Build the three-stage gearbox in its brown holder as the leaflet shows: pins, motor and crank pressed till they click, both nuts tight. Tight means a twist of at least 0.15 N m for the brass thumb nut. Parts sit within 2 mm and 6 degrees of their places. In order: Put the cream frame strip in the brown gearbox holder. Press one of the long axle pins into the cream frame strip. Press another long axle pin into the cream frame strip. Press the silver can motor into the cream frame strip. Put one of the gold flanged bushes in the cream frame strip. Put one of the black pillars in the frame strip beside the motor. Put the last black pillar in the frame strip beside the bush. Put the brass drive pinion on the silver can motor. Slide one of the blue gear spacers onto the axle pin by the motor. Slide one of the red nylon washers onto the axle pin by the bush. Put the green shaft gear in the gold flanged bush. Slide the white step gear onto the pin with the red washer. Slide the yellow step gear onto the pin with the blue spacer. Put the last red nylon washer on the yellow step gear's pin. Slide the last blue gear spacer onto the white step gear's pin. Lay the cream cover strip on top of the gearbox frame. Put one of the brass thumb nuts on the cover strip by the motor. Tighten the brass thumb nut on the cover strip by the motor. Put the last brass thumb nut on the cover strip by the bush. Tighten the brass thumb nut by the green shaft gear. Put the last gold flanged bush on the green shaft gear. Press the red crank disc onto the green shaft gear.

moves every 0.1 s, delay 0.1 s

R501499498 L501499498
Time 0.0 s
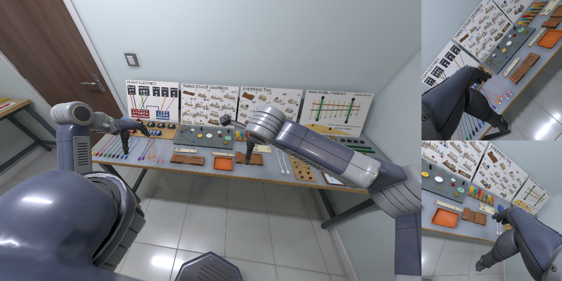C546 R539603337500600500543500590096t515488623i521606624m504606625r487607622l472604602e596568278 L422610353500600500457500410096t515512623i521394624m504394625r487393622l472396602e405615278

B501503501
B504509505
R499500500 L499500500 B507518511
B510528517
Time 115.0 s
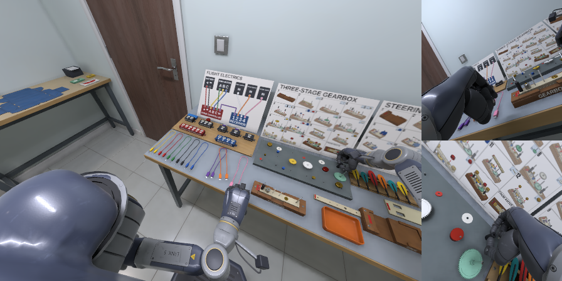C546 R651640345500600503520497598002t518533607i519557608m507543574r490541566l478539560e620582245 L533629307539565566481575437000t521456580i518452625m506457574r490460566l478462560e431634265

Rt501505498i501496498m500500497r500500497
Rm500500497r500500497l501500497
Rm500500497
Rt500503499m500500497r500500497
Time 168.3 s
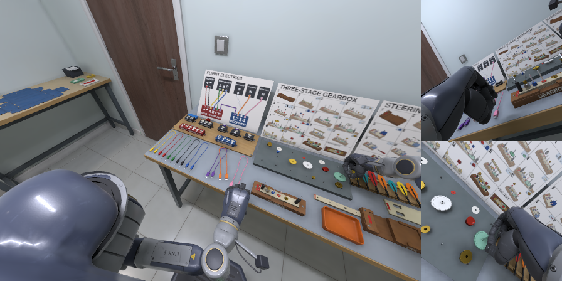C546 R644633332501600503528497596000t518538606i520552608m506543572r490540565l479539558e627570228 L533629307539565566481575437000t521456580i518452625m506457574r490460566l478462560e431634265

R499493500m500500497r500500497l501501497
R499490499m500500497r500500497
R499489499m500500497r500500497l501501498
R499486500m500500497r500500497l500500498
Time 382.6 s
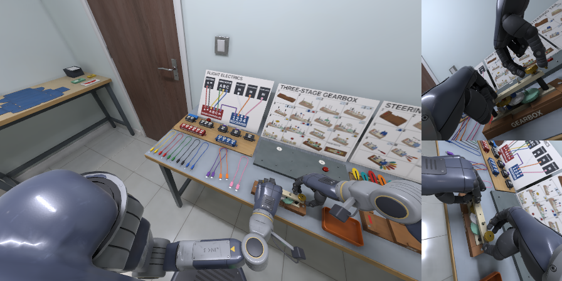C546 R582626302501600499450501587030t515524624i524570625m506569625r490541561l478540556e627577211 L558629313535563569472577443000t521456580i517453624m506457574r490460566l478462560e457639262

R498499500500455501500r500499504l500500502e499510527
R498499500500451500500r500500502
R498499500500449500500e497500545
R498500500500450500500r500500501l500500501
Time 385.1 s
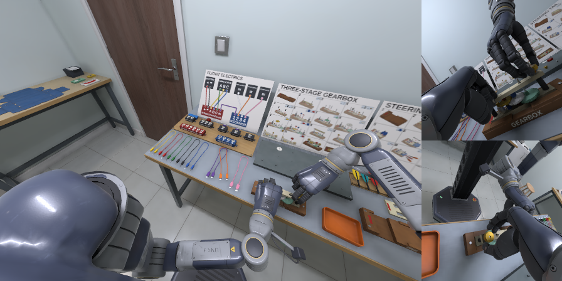C546 R582626302500600500409500459024t515527624i524567625m507567625r490540566l479539560e619588244 L558629312535563569472577443000t521456580i517453624m506457574r490460566l478462560e457639261

Rt500504500i500495500m500496500
Rt500501500m500496500
Rt500499500i500495500m500495500
Rt500502500i500499500m500499500
Rt500507498i499498499m500498499r500500499l500500499
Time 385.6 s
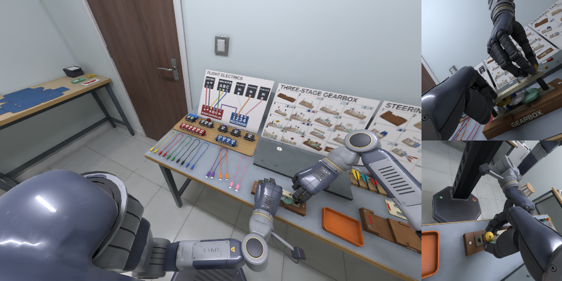C546 R582626302500600500409500459020t515528625i524563626m507563626r490540566l479539560e619588244 L558629312535563569472577443000t521456580i517453624m506457574r490460566l478462560e457639261

Rt501512497i499497499m499497498r500500497l500500497
Rt501513497i499495499m499495498l501500497
Ri499494498r500500497
Rm500494498r500500497l501501497
Rt500511497
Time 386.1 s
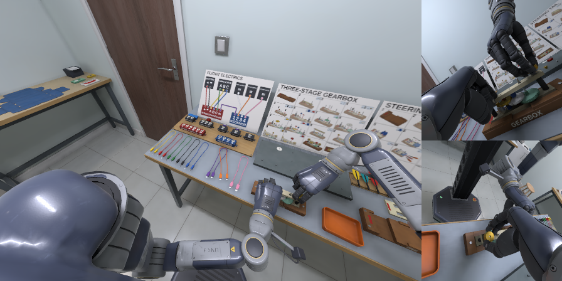C546 R582626302500600500409500459018t516530624i524563625m506563625r490540563l479539557e619588244 L558629312535563569472577443000t521456580i517453624m506457574r490460566l478462560e456639261

Rt500507498i500496499m500497499r500500497
Rr500500497l500500498
R498500500500505500500t500508498l500500498e502499496
R498500500500512500500r500501498e506495489
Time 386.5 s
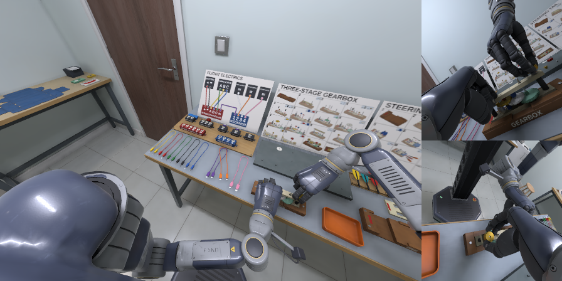C546 R582626302500600500408500460018t515530624i524563625m506563625r490540559l479540554e619588244 L558629312535563569472577443000t521456580i517453624m506457574r490460566l478462560e457639261

R499500500500521500500
R499500500500530500500i499497499r499501498l500501499e507505473
R499500500500539500500
R499500500500546500500
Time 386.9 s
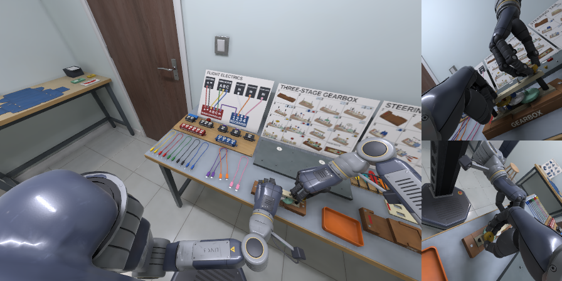C546 R582626302501600500400501504018t514530624i524562625m506563625r490541557l479541552e622590233 L558629312535563569472577443000t521456580i517453624m506457574r490460566l478462560e456639261

R499500500501550500500t502508498r500502499l500501499
R499500500501551500500
R499500500500551500500
R499500500500551500500t502510498i499495499m500496499
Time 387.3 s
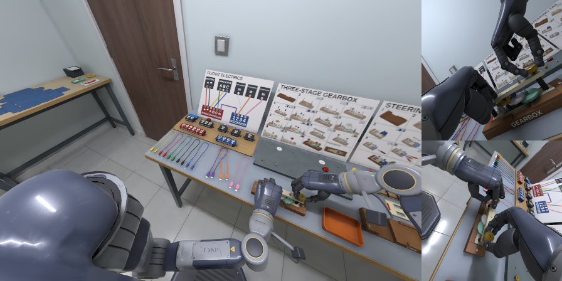C546 R582626302501600500430501572018t515530624i524563625m506563625r490543556l478542551e621597216 L558629313535563569472577443000t521456580i517453624m506457574r490460566l478462560e456639262

R499500500500550500500t502511497m500495498
R500500500500549500500
R500500500500550500500i499494498
R500500500500551500500
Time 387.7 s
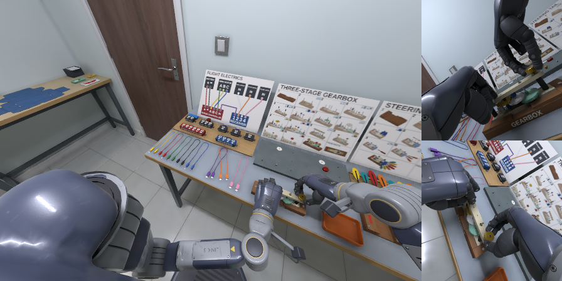C546 R582626302500600499497501600017t515531624i524563625m506563625r490543556l478542551e619600212 L558629313535563569472577443000t521456580i517453624m506457574r490460566l478462560e457639262

R500500501500548500500
R500499501500542499500e498500539
R500499500500534499500
R500500500500526499500
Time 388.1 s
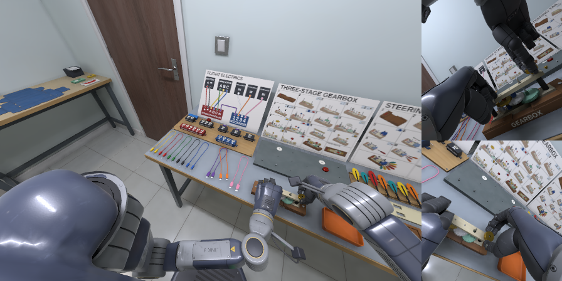C546 R582626302500600500556500583017t515530624i524562625m506563625r490543556l478542551e617603227 L558629313535563569472577443000t521456580i517453624m506457574r490460566l478462560e457639261

R499499500500517500500t501509498i498495499m500496499e496501520
Rt501508498i499496499m500497499
hold
R500500499
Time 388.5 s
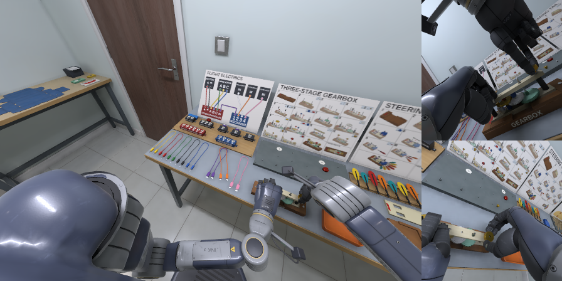C546 R582626302499600500568500573018t515530624i524563625m506563625r490543556l478542551e616603232 L558629312535563569472577443000t521456580i517453624m506457574r490460566l478462560e457639261

hold
hold
R499500500500493499500t500504499i499498499m500498499
R500500500500484499500t499500500i499500500m500500501
R500500500500474500500t500499500i500502500m500502500
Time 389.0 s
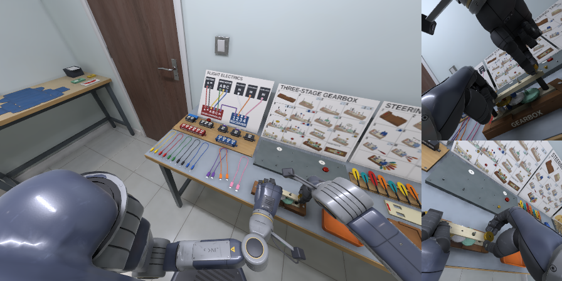C546 R582626302500600500559500581019t516529624i524563625m506563625r490543556l478542551e617603228 L558629312535563569472577443000t521456580i517453624m506457574r490460566l478462560e457639261

R500500500500466501500t500497500i500503500m500503500e508492464
R499500500500458501500t500497500i501504500m500505500
R499499500500452500500t500496500i500505500m500505500r500499502l500499501
R499498500501450500500t499497500r500499504l500499503
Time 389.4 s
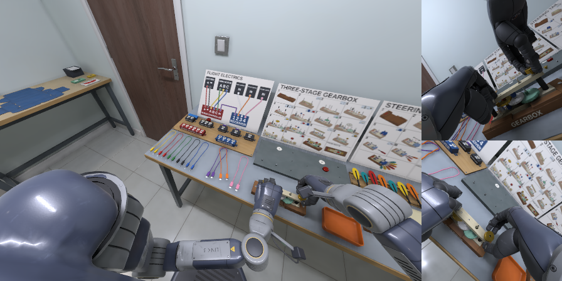C546 R582626302501600499503501600027t516526625i524568625m506568625r490543557l478542551e620598213 L558629313535563569472577443000t521456580i517453624m506457574r490460566l478462560e457639262

R499499501501450501500l500499503
R499499501501450501500r500499506l501498506
R498499501500449501500r500499505l500499503
R498499501500449501500r500499505l500500503
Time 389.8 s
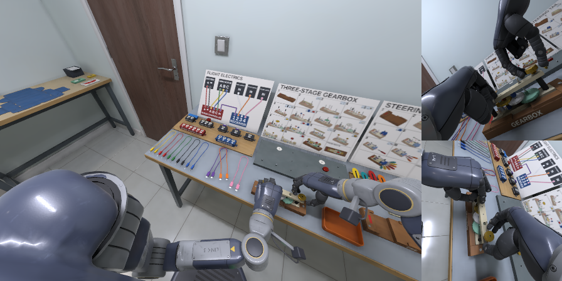C546 R582626302501600499434501575031t515524625i524570625m506569625r490541563l478539557e622594214 L558629313535563569472577443000t521456580i517453624m506457574r490460566l478462560e457639262

R498499500500449501500i500499500r500500502l500500502
R498499500500449500500r500500502l501499502e501488542
R498499500501449500500l501499502
R499499500500454500500e497485541
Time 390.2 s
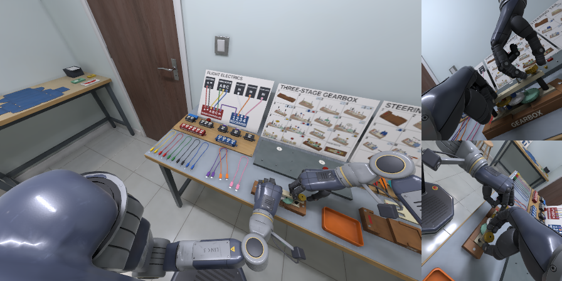C546 R581626302500600500400500509030t515524625i524569625m506569625r490541566l479539559e622590231 L558629313535563569472577443000t521456580i517453624m506457574r490460566l478462560e456639261

R499499500500461500500
R499500500500470500500
R499500500500479500500e497487520
R500500500500488500500
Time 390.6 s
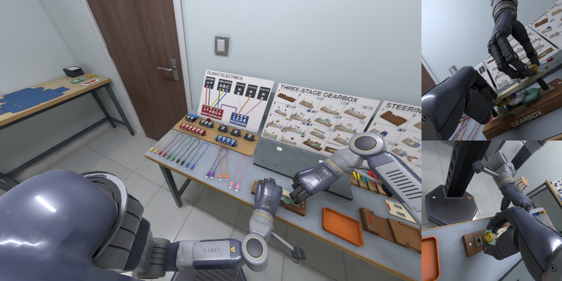C546 R581626302500600500407500462030t515524625i524569625m506569625r490541566l479539559e620584243 L558629312535563569472577443000t521456580i517453624m506457574r490460566l478462560e457639261

R500499500
hold
hold
Rt500504500i500496500m500497500
Rt500506500i500495500m500495500
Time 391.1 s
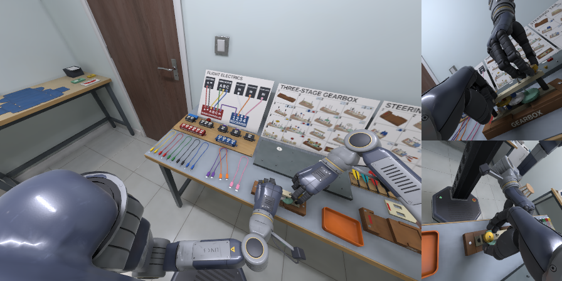C546 R581626302500600500409500459029t515524625i524568625m506569625r490541566l479539559e620583244 L558629312535563569472577443000t521456580i517453624m506457574r490460566l478462560e456639261

Ri500495500m500495500
Rt500505500i500495500m500495500
Rt500500499i500495500m500495500
Ri500499500m500495500
Rt500504499i499498499m500499499
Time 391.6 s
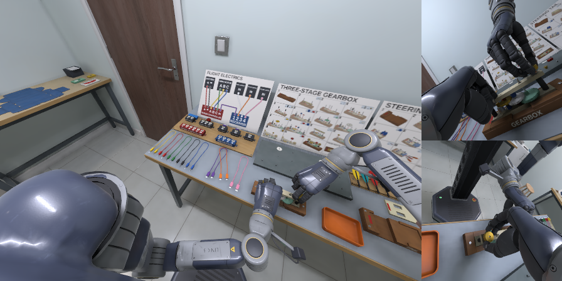C546 R581626302500600500409500459020t515528625i524562626m506563626r490541566l479539559e620583244 L558629312535563569472577443000t521456580i517453624m506457574r490460566l478462560e457639261

R499500500t501510498i499497498m500498498r500500498l500500499
Rt501513497i499495498m500497498r500500497l501500497
hold
Rr500500497
Rr500500497l501500497
Ri499494499
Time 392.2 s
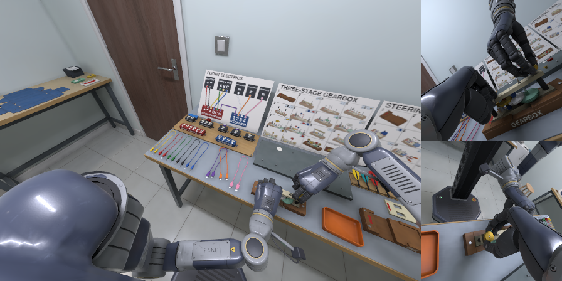C546 R581626302500600500409500459018t515530624i524562625m506563625r490540563l479539556e620583244 L558629312535563569472577443000t521456580i517453624m506457574r490460566l478462560e456639261

Rr500500497
Rm500495498r500500497l500500498
R499500500500501499500t501512497
R499500500500507499500r500501497l500501498
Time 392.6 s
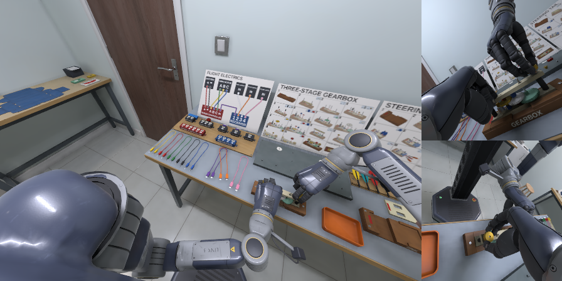C546 R581626302500600500409500460018t515530624i524562626m506562625r491540559l479539553e620583244 L558629312535563569472577443000t521456580i517453624m506457574r490460566l478462560e456639261

R499500500500515500500e504502488
R499500500500524500500
R499500500500532500500
R499500500500541500500r499501499l500501499e506510462
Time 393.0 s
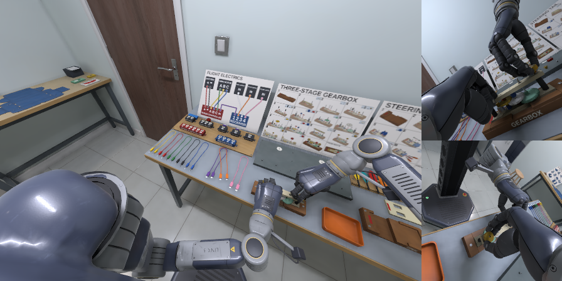C546 R581626302500600500400500493017t515530624i524562626m506562625r491541557l479540552e622586235 L558629312535563569472577443000t521456580i517453624m506457574r490460566l478462560e456639261

R499500500500548500500
R499500500500550500500
R499500500500551500500e500506459
R499500500500550500500r500501499l500501500
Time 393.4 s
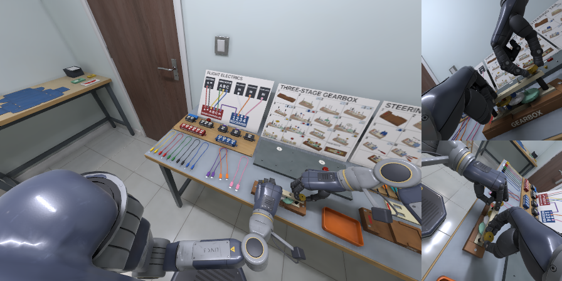C546 R582626303500600499421501562017t514530624i524562626m506562625r490542557l479541551e624590217 L558629313535563569472577443000t521456580i517453624m506457574r490460566l478462560e456639262

R499500500501549500500
R499500500500548500500e496508485
R499500500500547500500
R500500500500547500500
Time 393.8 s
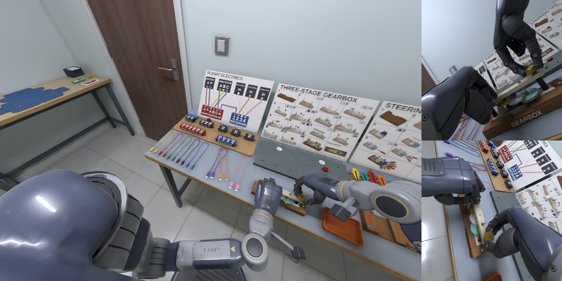C546 R582626302500600500481500598017t514530624i524562626m506563625r490543556l478542551e622592210 L558629313535563569472577443000t521456580i517453624m506457574r490460566l478462560e457639262

R500500500500548499500
R500500500500547499500
R500500500500542500500
R500500500500534500500e494505537
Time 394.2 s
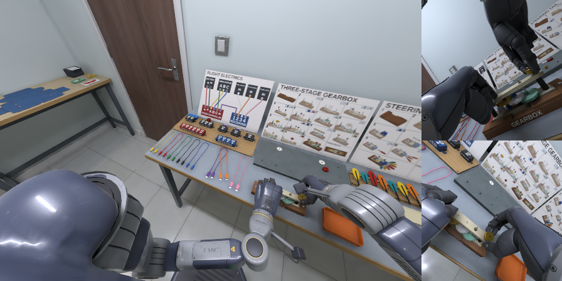C546 R582626302499600500546500589017t514530624i524562626m506563625r490543556l478542551e620597223 L558629313535563569472577443000t521456580i517453624m506457574r490460566l478462560e457639262

R500500500499526499500
R499500500499516499500
R499500500499507499500
hold
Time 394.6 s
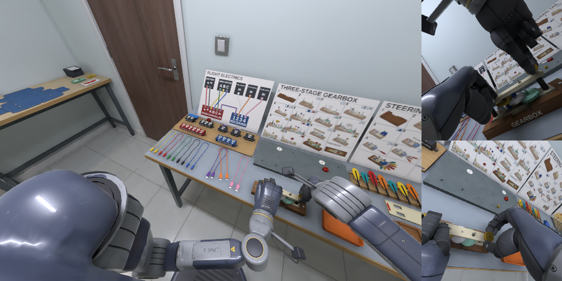C546 R582626302500600500568500573017t514530624i524562626m506563625r490543556l478542551e619598232 L558629312535563569472577443000t521456580i517453624m506457574r490460566l478462560e457639261

R500500499500500500500t503512497i499494498
hold
hold
R500500500500492500500t501506499i499497499m500497499
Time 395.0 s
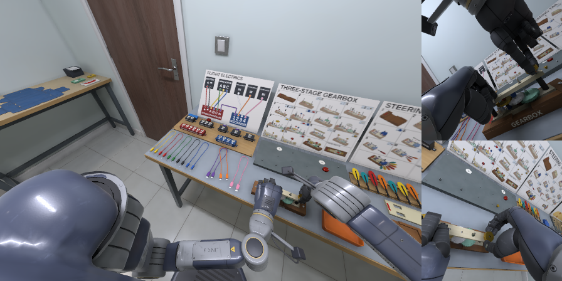C546 R582626302500600500568500573017t515530624i524562626m506562625r490543556l478542551e619598232 L558629313535563569472577443000t521456580i517453624m506457574r490460566l478462560e457639262

R500500500500484500500t499500500i499500500m500499500
R499500500500475500500t499499500i500502500m500502500
R499500500499466500500t499498500i500503500m500504500e508490465
R499500500499459500500t499497500i500504500m500505500
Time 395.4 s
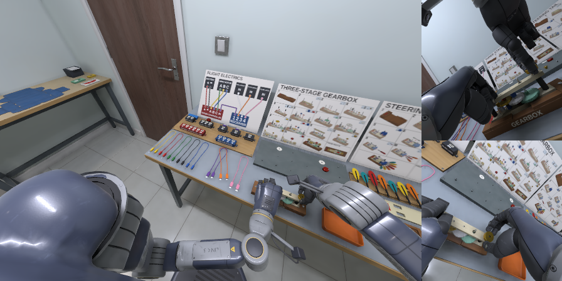C546 R582626302500600499538501593022t515528625i524565626m506564625r490543556l478542551e621596221 L558629313535563569472577443000t521456580i517453624m506457574r490460566l478462560e457639262

R499500500500454500500t499496500i500506500m500505500r500499502l500499501
R498499500501453501500t500497500i500504500r500497503l501497503e508475472
R498499500501455501500r500498506l501498505e513458483
R499499501501457501500r500499504e509468497
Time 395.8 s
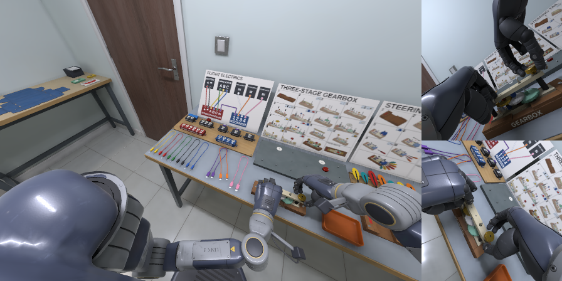C546 R581626302501600499471501596030t515524625i524570626m506569625r490540559l479539554e625584210 L558629313535563569472577443000t521456580i517453624m506457574r490460566l478462560e457639262

R500499501500457501500l500500502
R499499501500455501500r500500502l500500503
R498499501500452501500r500500502
R498499500500450500500r500500502l500500503e499501538
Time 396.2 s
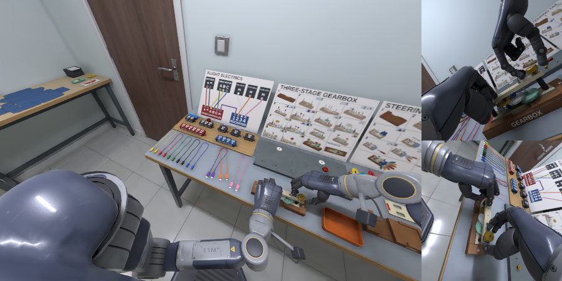C546 R582626303500600499418501557030t515524625i524570626m506569625r490540563l479539557e626584218 L558629313535563569472577443000t521456580i517453624m506457574r490460566l478462560e456639262

R498500500501449500500r500500502
R499500500501450500500r500500502e495494546
R499500500500456500500r500500502
R499499500499464500500l501500501e493490536
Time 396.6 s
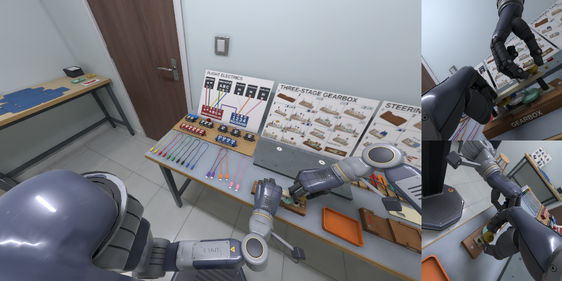C546 R581626302500600501401500488030t515524625i524570626m506569625r490540565l478539559e624581236 L558629312535563569472577443000t521456580i517453624m506457574r490460566l478462560e456639261

R499499500500473500500
R499500500500481499500
R499500500500490499500
hold
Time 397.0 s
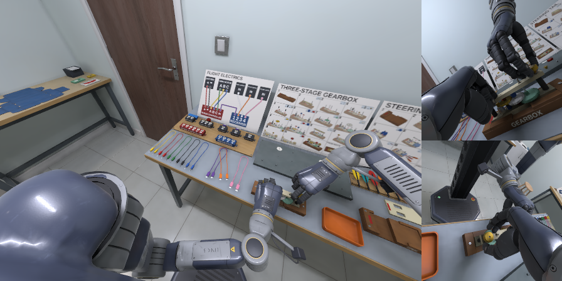C546 R581626302500600500409500459030t515524625i524570626m506569625r490540566l479539560e622579244 L558629312535563569472577443000t521456580i517453624m506457574r490460566l478462560e457639261

hold
hold
Re497511501
Re494521501
Re493522502
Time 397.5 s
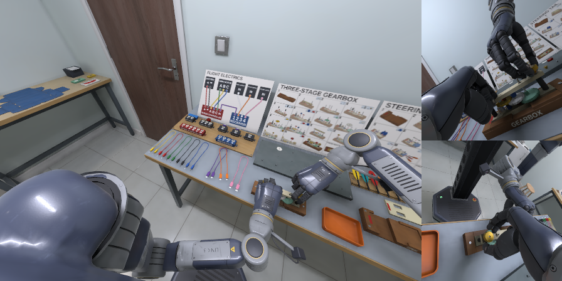C546 R581626302500600500409500459030t515524625i524570626m506569625r490540566l479539560e620584244 L558629312535563569472577443000t521456580i517453624m506457574r490460566l478462560e457639261

Re494516502
hold
hold
hold
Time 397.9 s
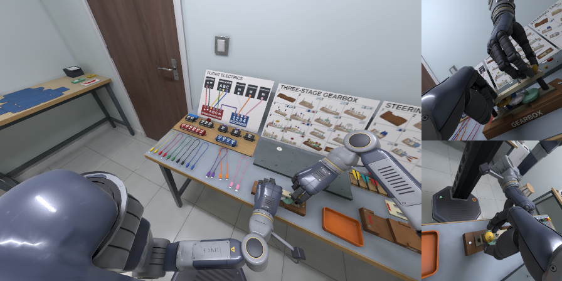C546 R581626302500600500409500459030t515524625i524570626m506569625r490540566l479539560e619588244 L558629312535563569472577443000t521456580i517453624m506457574r490460566l478462560e457639261

Rt500506500i500494500m500495500
hold
Ri500494500
Rt500500499i500494500m500495500
Ri500494499m500495500
